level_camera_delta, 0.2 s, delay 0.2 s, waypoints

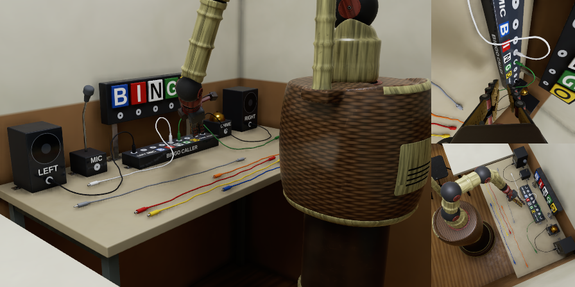R -73 401 1651, 3 64 77, -50 -66 56, 20. Base. Camera 1308, 0 27 96, 100 0 0

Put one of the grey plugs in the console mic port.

R547505501480576549500 B500500500
